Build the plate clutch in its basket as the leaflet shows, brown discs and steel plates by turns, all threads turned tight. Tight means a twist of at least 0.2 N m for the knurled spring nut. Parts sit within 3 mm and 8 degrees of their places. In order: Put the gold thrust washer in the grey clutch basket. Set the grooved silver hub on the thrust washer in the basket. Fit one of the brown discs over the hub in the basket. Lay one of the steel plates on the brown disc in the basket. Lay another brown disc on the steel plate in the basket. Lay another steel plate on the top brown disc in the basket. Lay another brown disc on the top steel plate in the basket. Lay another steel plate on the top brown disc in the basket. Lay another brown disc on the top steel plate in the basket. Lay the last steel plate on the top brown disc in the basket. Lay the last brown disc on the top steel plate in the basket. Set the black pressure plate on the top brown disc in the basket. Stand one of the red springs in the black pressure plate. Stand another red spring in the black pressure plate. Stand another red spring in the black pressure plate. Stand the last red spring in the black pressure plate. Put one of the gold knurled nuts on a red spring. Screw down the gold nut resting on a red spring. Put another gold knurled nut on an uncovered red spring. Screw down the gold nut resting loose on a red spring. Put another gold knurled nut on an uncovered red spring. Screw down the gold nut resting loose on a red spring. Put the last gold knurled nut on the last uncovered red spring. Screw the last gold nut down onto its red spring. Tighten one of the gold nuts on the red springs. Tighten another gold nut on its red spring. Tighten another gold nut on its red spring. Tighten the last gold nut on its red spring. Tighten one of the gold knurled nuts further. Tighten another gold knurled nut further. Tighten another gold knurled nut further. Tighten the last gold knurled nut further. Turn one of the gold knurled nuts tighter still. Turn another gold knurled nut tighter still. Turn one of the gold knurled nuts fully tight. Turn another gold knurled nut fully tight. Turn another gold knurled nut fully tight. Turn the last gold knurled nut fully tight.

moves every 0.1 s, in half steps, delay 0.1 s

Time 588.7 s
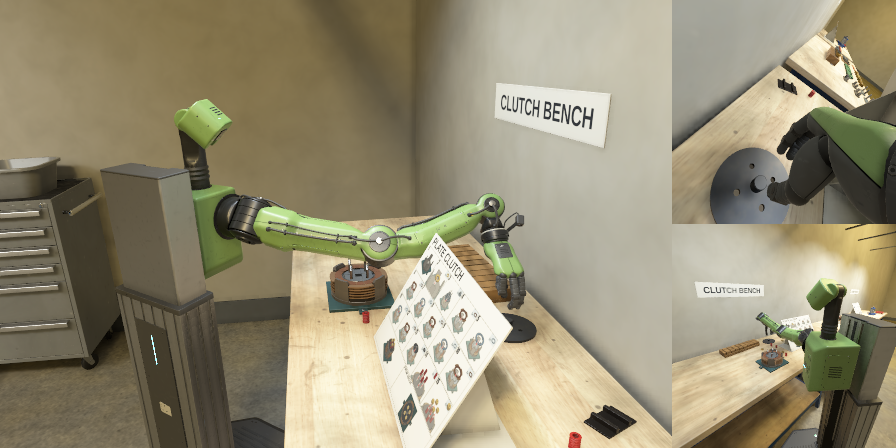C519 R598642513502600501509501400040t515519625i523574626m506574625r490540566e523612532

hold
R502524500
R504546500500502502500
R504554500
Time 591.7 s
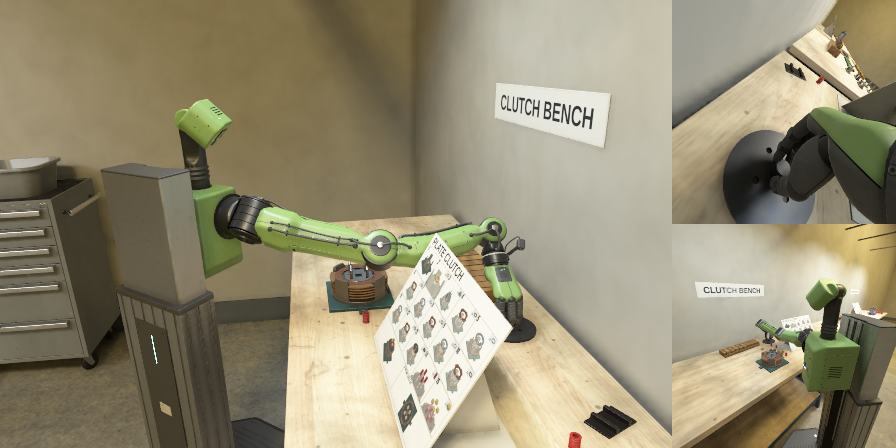C519 R599659514500600500506500400017t515528624i524559625m506560626r490540566e522617536

Rm500497499r500500497
Ri499494498m499496498r500500497
Rr500500497
Rr500500497
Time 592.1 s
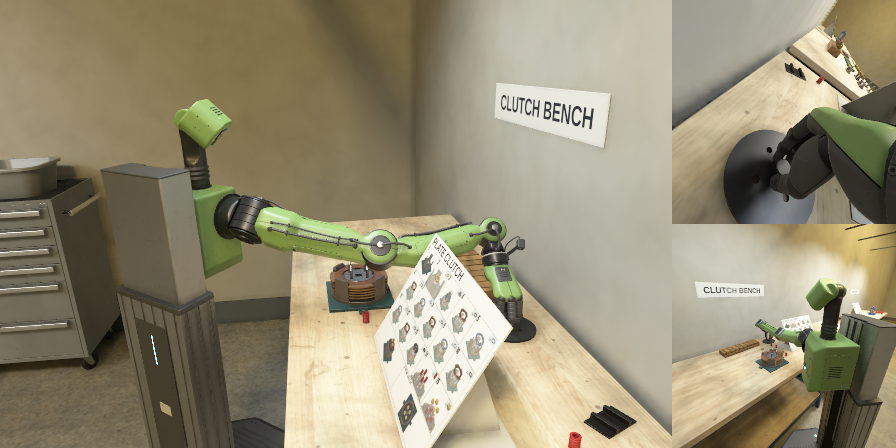C519 R599659514500600500506500400015t515530624i524559626m506560625r490541562e522617536

R500496500t501511497i499494498r500501497
R500480500500498500500r500501497
R500460504500496500500t501512497i498493498
R501444520500488500500t501513497m500496499r500501498
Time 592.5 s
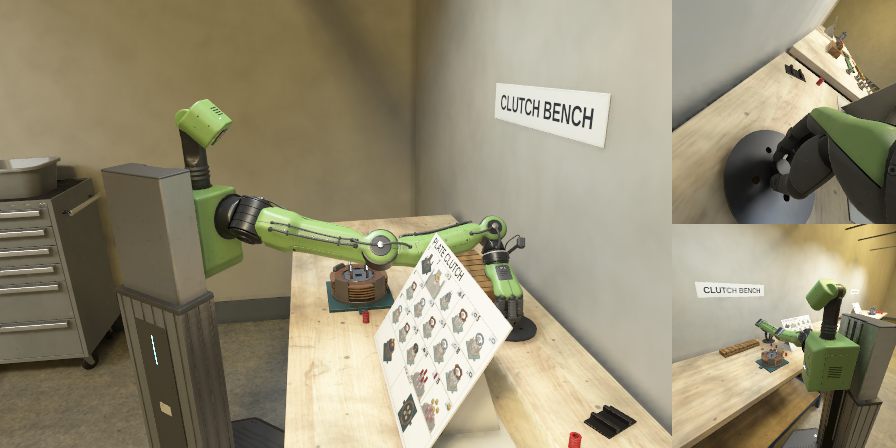C519 R599656514500600500507500400015t515530624i525559626m506560625r490541558e522616535

R502438540502480500500t501513496i498492497m500495498
R504440564500472500500r500501499
R501446586500466500500
R498460600500462500500
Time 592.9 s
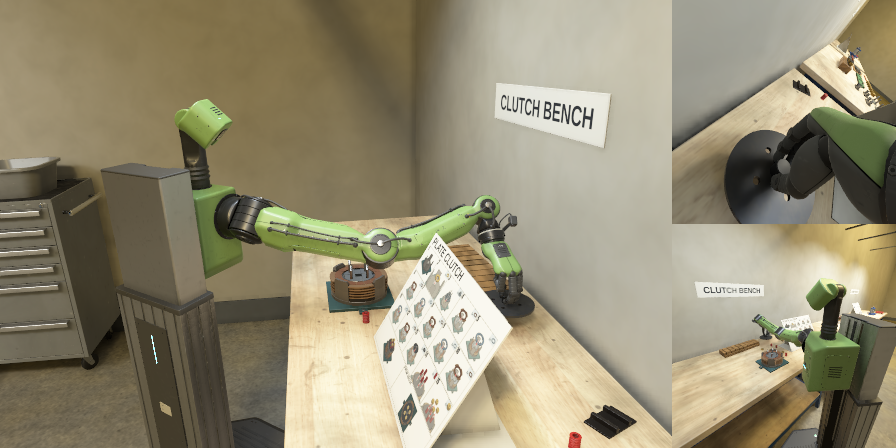C519 R600644524500600500523500403015t515530624i524559626m506560625r490543556e523615535

R496474606500462500500
R496490604500464500500
R496500598502466500500
R497502578502472500500
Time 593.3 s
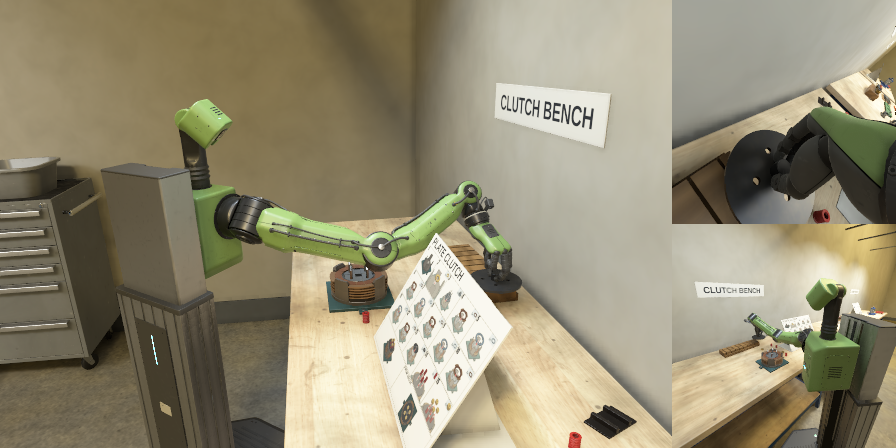C519 R599641545500600500548500412014t514530624i524559626m506560625r490543556e523620541

R497502554502482500500
R498500528502490500500
hold
hold
